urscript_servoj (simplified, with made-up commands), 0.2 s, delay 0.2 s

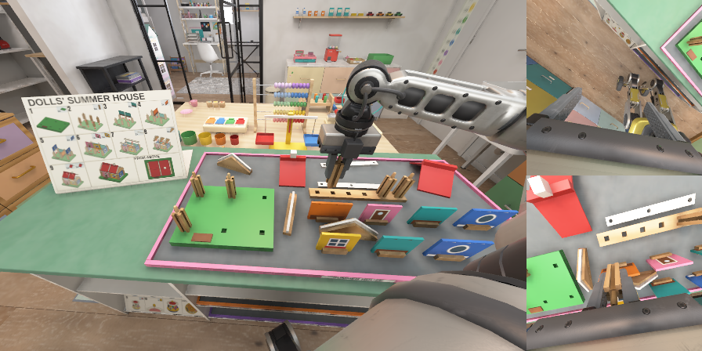R joints 92 81 -84 122 -86 97 -110, 345 -342 150, 0 -1 -100, -48 -88 0, 21. L joints 20 114 17 126 -48 104 -139, 243 322 318, 0 0 -100, 0 -100 0, 110. Torso joints 364. Base. Head -25 42. Camera 116 -36 444, 67 -31 -67, -42 -91 0
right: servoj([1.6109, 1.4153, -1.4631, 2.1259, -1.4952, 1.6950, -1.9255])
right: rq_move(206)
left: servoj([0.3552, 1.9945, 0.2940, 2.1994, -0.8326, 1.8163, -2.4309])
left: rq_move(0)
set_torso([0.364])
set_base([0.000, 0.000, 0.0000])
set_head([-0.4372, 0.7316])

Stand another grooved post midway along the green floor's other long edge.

right: servoj([1.6087, 1.1304, -1.4295, 2.1585, -1.4618, 1.7091, -1.6046])
right: rq_move(254)
left: servoj([0.3570, 1.9927, 0.2934, 2.1993, -0.8326, 1.8173, -2.4303])
set_base([0.000, 0.000, 0.0004])
